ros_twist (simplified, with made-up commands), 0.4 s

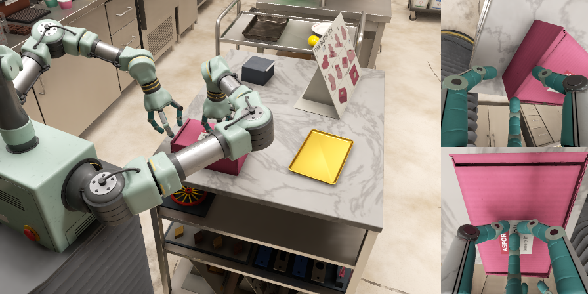R 543 -214 92, 5 1 -100, -93 37 -4, 12, tips 0 -17 145, 11 6 144, -11 6 144. L 494 -59 94, 5 -33 -94, 92 -34 17, 60, tips 0 38 147, 33 -19 146, -33 -19 146. Base. Camera -371 -708 867, 69 37 -62, 47 -88 0

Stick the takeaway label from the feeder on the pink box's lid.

right_twist: {linear: {x: -0.005, y: 0.025, z: 0.002}, angular: {x: 0.00, y: 0.00, z: 0.00}}
right_gripper: {position: 0.022}
right_thumb: {thumb_x: 0.000, thumb_y: -0.010, thumb_z: 0.005}
right_index: {index_x: 0.010, index_y: 0.006, index_z: 0.004}
right_middle: {middle_x: -0.013, middle_y: 0.008, middle_z: 0.005}
left_twist: {linear: {x: -0.004, y: -0.002, z: -0.037}, angular: {x: 0.00, y: 0.00, z: 0.00}}
left_gripper: {position: 0.060}
left_thumb: {thumb_x: 0.000, thumb_y: 0.000, thumb_z: 0.000}
left_index: {index_x: 0.000, index_y: 0.000, index_z: 0.000}
left_middle: {middle_x: 0.000, middle_y: 0.000, middle_z: 0.000}
cmd_vel: {linear: {x: 0.000, y: 0.000}, angular: {z: 0.000}}
